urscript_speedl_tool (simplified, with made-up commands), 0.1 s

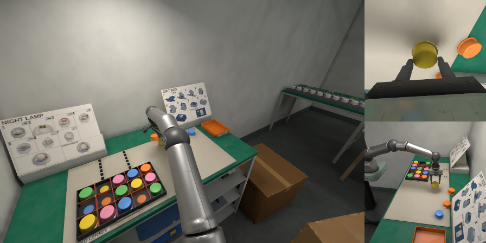R -129 605 783, 18 97 17, -69 0 72, 58. Base. Camera 709, 0 52 86, 100 0 0

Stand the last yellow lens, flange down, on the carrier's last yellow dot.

speedl(in_tool([0.216, -0.040, -0.051, 0.17, -0.01, 0.59]), a=5)
rq_move(139)
set_base([0.000, 0.000, 0.00])
